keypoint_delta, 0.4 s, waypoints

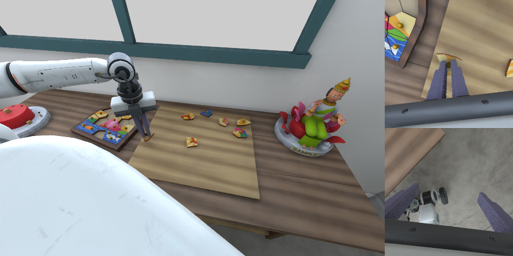R 443 310 -89, 0 100 0, 49 0 -87, 128. L -184 423 368, 1 100 0, 96 0 28, 10. Base. Head 36 47. Camera 494, 0 73 68, 100 0 0

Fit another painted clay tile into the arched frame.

R500500500 L371491602492501504506500494 E500500
